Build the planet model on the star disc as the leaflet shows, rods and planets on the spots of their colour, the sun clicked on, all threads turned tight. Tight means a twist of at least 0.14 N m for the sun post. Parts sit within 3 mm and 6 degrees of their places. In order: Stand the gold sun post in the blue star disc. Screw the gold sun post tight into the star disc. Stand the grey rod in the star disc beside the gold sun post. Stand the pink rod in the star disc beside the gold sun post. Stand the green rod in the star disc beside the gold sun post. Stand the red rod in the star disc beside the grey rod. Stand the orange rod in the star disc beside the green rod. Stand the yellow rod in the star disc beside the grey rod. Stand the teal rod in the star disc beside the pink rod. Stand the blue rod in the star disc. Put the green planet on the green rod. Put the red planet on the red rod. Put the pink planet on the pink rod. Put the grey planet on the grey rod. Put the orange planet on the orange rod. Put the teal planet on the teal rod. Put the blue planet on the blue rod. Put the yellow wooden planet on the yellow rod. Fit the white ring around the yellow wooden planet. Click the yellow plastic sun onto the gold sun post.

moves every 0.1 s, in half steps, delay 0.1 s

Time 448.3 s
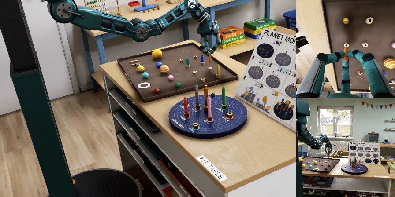C529 R553668662503600501403503524005t500489650i510506650m491505650e474628642

R522428429500508500500
R527452408500508502500
R530476396500510502500
R529490392500510502500
R523500390500510500500
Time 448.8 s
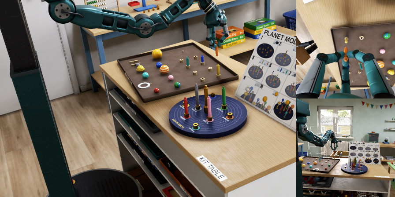C529 R559654641503600501405503532005t500489650i510506650m491505650e480621633

R521502392500510500500
R517504391500512500500
R513504390500512500500
R509504389498510500500
R505504388498510500500
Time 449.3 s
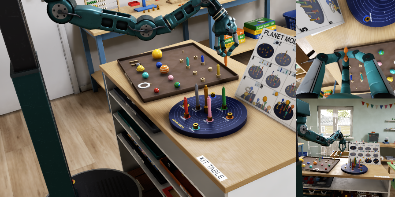C529 R564655612502600501409502541005t500489650i510506650m491505650e483619618

R499504389500510500500
R495504388500510500500
R491504389500510500500
R486504390500512500500
R482504389500512500500t500524485i468481473
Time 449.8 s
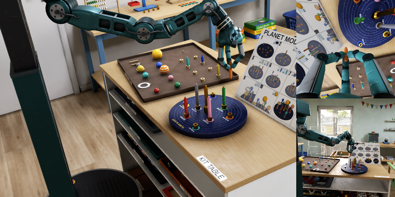C529 R562656582502600500413501549005t500489650i510506650m491505650e483616602

R480506391500510500500
R477510392498510500500
R477512396498510500500
R478518409500508500500
R481524424500508500500
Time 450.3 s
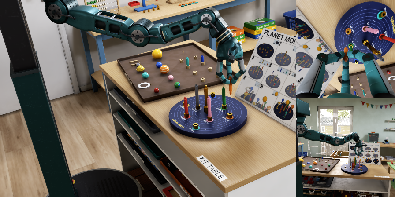C529 R557659554502600500418501557005t500489650i510506650m491505650e481614587

R486526452
R493522478
R497514495
hold
hold
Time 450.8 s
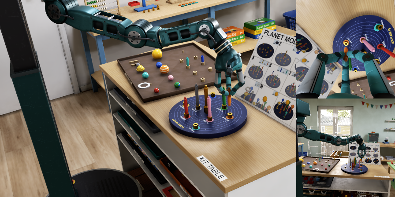C529 R554664545502600500420501560005t500489650i510506650m491505650e479612581

hold
hold
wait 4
R500514498
R501528496498502502500
R501534496
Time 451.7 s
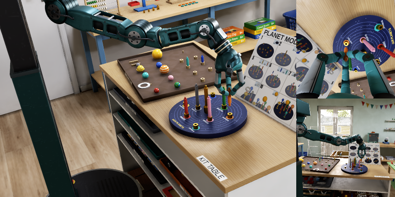C529 R554665545502600500420502560005t500489650i510506650m491505650e479613581

R500532498
R500524500
R500518500
R500512500
R500512500
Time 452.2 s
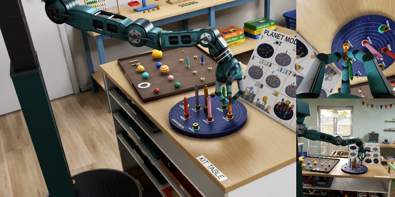C529 R554672544501600499420502560005t500489650i510506650m491505650e479611581

R500514500
R500512500i468481472m531483474
hold
R500502500
hold
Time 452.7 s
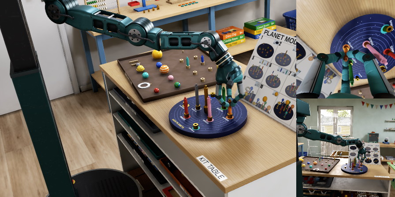C529 R554676544501600499420502560005t500489650i510506650m491505650e479611581

hold
Rt500518489i475485480m525487481
Rt500506497i490494495m509495495
Rt500499500i500500501m499500500
Rt500499500i501500500
Rt500499499i501501499m499501499
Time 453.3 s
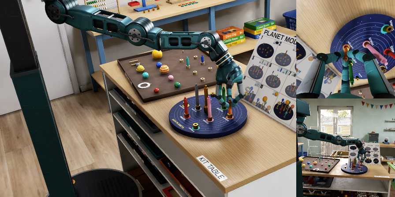C529 R554675544501600499420502560009t500487651i512507651m490506651e479610581

Rt500498499i501501499m499501499
Rt500497500i502501500m498501500
Rt500498500i502501500m498501500
R500498500t500498500m497502500
R500486500t500497501i502501501m496502501
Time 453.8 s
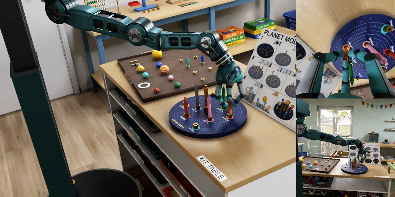C529 R554676544501600499420502560015t500484651i514508651m487507650e479610581

R500470500t500496502i503502502m496503502
R501448504500498500500t500496502m496502502
R501428515i503502501
R501432541500496500500
R502452570500494500500
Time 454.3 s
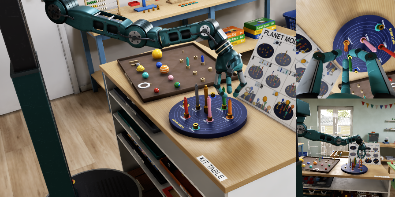C529 R555663546502600499420502560024t500479653i518510653m482510652e479613582

R503478595502492502500
R506498608502492502500
R505512614500492502500
R505516612500492502500
R505518612502492500500
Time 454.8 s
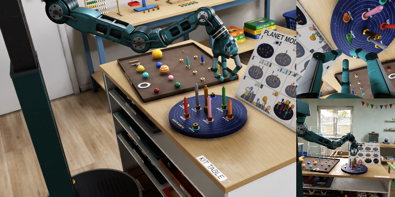C529 R556660572501600498416502554025t500479653i519511653m482510652e479623595

R506518610502492500500
R505520612502492502500
R505518612500490502500
R505520612500490500500
R506518610502492500500
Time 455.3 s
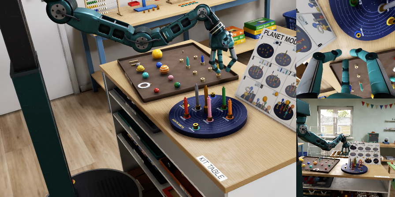C529 R557665602500600499412501547025t500479653i519511653m482510652e479628611

R506518610502492500500
R506518610500492500500
R505518606500492500500
R506516600502492500500
R504512579502494500500
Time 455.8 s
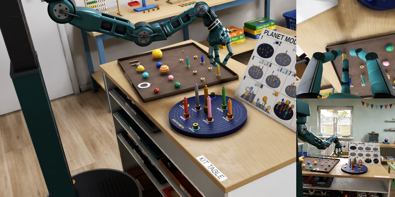C529 R558670630500600499408500540025t500479653i519511653m482510652e479627626

R502508556500496500500
R501504533
R502502519500498498500
hold
hold
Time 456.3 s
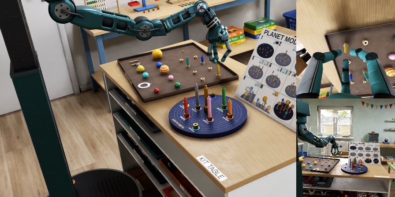C529 R559672642500600500407501537025t500479653i519511653m482510652e479623633

hold
hold
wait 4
R498522500
R498544502502500502500
R498552502
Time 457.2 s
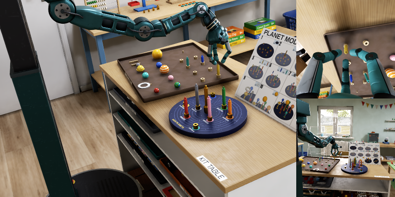C529 R559675642500600500407500537025t500479653i519511653m482510652e479624633

R502540500
R500524500
hold
hold
Rt500503500i497498500m502499500
Rt500505500i495497500m504498500
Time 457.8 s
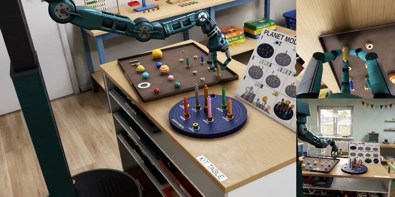C529 R559682642499600501407499537025t500479653i519511653m482510652e479624632

Rt500505500
Rt500505500i495497500m504498500
Rt500505500i495497500m504498500
Rm504498500
Rt500506497i493496496m507496496
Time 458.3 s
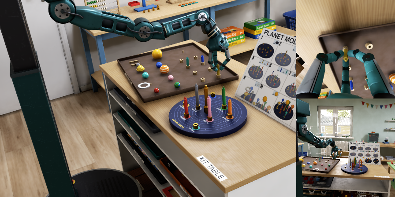C529 R559682642499600501407499537012t500486653i512507653m487508653e479624632

Rt500514492i482490488m518490489
Rt500518489i477487483m523487484
R500496500t500515491i480488486m520489487
R500490500
R500482500t500516491i479488485m521488485
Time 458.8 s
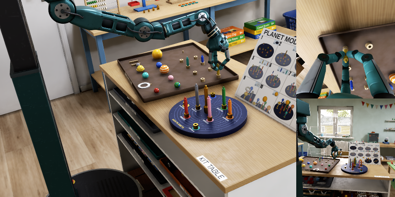C529 R559682642499600500407499537006t500489651i510506652m489506652e479624632

R500476498
R497466495500502500500
R491456486500506500500
R474458461500516500500i478487485m522487485
R459466437500524500500
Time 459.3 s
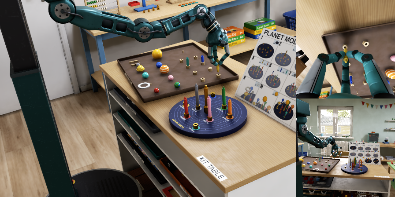C529 R558674641500600501408500539006t500489651i510506652m489506651e478625632

R446480420500530502500
R442488411500532502500
R441494409500534502500
R441496409500534502500
R441496409500534502500
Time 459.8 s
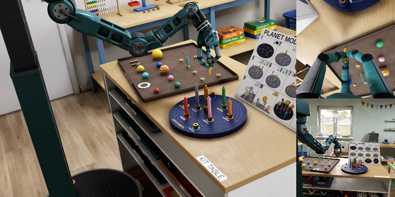C529 R545668620501600501421500562006t500489651i510506652m489506651e471639623

R441496409500534502500i479488485m521488485
R441496407500534502500
R439496406500534502500
R441496409500534502500
R442494411498534502500
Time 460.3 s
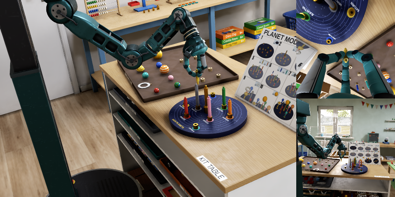C529 R529667596501600501444499583006t500489651i510506652m489506651e465647612

R448496420500530502500
R458496433500524502500
R470498452500516502500
R482498471500510502500
R492500488
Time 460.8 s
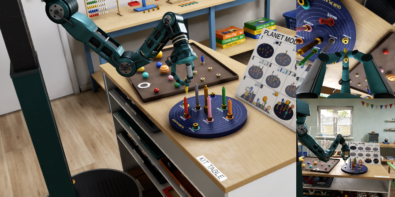C529 R517666577501600501465499594006t500489651i510506652m489506651e461650603

R499500496498502502500
R500500500
hold
hold
hold
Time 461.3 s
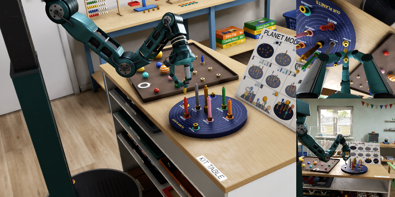C529 R516666576500600500467500595006t500489651i510506652m489506651e460650602

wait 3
R498514500
R498530500502500498500
R498538500
R498536500
R498526500
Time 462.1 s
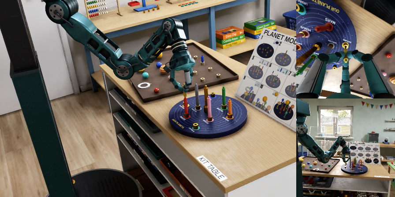C529 R516672575500600501467499595006t500489651i510506652m489506651e458653602

R498518500
R500514500
R500514502
R500512502
R500512500
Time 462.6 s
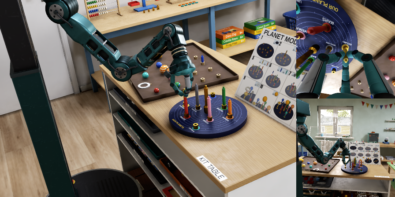C529 R515677575500600501467499595006t500489651i510506652m489506651e455655603

hold
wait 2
Rt500508496i489494494m512493494
Rt500501500i499500500m501500500
Rt500499500i501500500m499500500
R500502500t500499500i501501500m499501500
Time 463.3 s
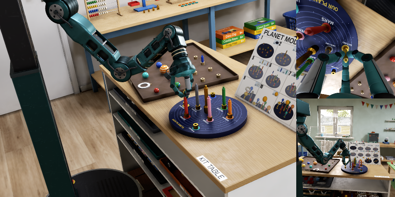C529 R515678575500600501467499595008t500489652i510506652m489507652e455655603

Rt500498499i501501499m499501499
Rt500498499i502501499m498501499
Rt500496499i503502499m496502499
Rt500497500m497502500
Rt500497501i503502501m498501501
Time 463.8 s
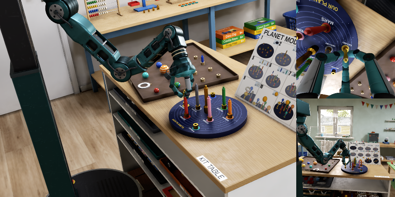C529 R515678575500600501467499595014t500485651i513507651m486508651e455655603

Rt500498501
R500494500t500498501i502501501
R500482500
R502466502
R501450504500498500500t500499500m499500500
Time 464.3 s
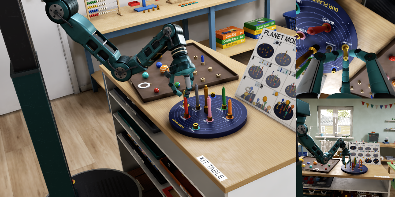C529 R515676575500600501467499595021t500482652i516509652m484509652e455655603

R503450523500492500500t500497500i502501500m498501500
R505462550500484500500
R509478578500474500500
R511492597500468500500
R511502605500466500500
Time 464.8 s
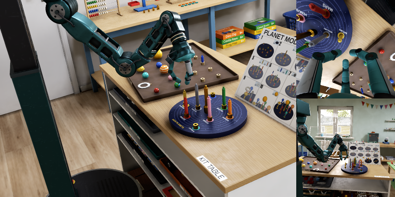C529 R517666588501600501454499589025t500479652i518510652m482510652e459652607

R510508607500466500500
R510510607500466500500
R511510605500466500500
R511510605500466500500
R512510607500466500500
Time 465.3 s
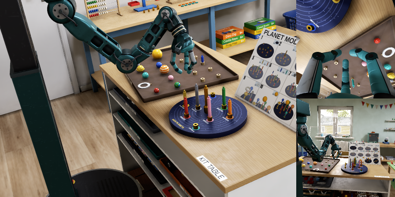C529 R520668616500600500429500570025t500479652i518510652m482510652e458653620

R512508607502466500500
R511510605502466500500
R511510605500466498500
R513510606500466498500
R512508607500466500500
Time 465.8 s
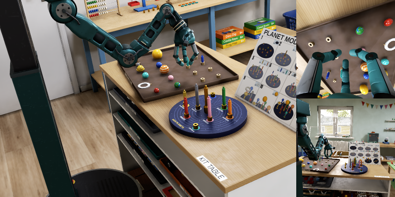C529 R523671644500600500411500545025t500479652i518510652m482510652e457652632

R510510607502466500500
R511508603502466498500
R511508597500468498500
R510506582500474498500
R507506561502480500500
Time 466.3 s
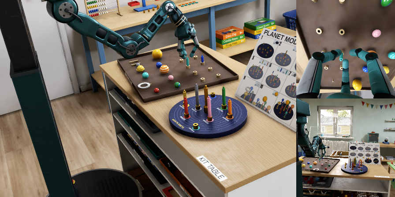C529 R526673671500600499401500516025t500479652i518510652m482510652e458647644

R504504538502486500500
R501502521
R500500508500498498500
hold
hold
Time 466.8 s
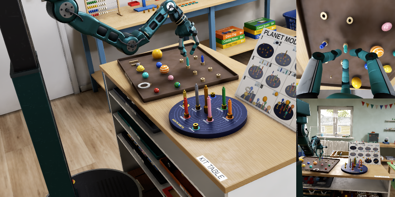C529 R527674679500600500400500507025t500479652i518510652m482510652e458644648

hold
hold
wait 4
R500522500
R502544500
R500550500
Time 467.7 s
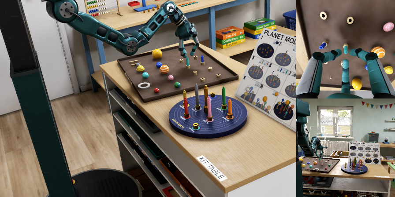C529 R527677679500600500400500508025t500479652i518510652m482510652e458644648

R500542500
R500526500
R500508500
hold
Rt500502500i498499500m502499500
Rt500508500i493496500m506496500
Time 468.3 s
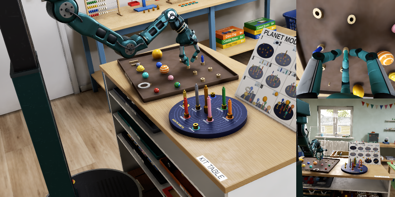C529 R527684679500600500400500508025t500479652i518510652m482510652e456647647

Rt500502499i497498499m503498499
Rt500512495i485491492m515491492
Rt500503500i497498500m503499500
Rt500499502m500500502
Rt500506497i492495496m508495496
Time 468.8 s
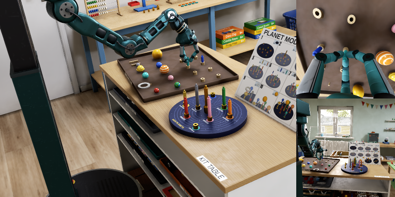C529 R527684679500600500400500508009t500486651i510506650m490506650e456647647

Rt500517489i478487483m522487483
Rt500525482i469482472m531482472
R500494500t500524484i471483474m529483475
R500488500i472484476m528484476
R500480500t500523485
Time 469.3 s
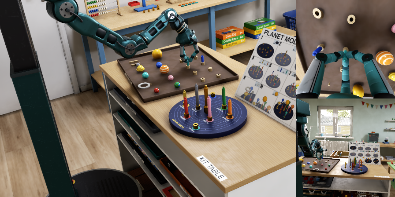C529 R527684679500600500400500508005t500487650i509505650m491505649e456647647

R500474500
R500456498
R500438492500502502500
R500420473500508502500
R499414451500512500500
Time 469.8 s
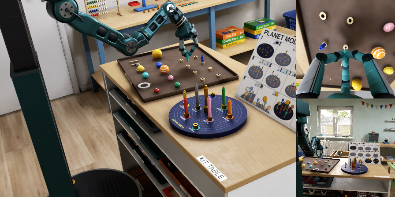C529 R527674678500600500400500508005t500487650i509505650m491505649e458644648

R497424425500516500500
R496442409500518500500
R497462397500520502500
R496474390500522502500
R497482388500522502500
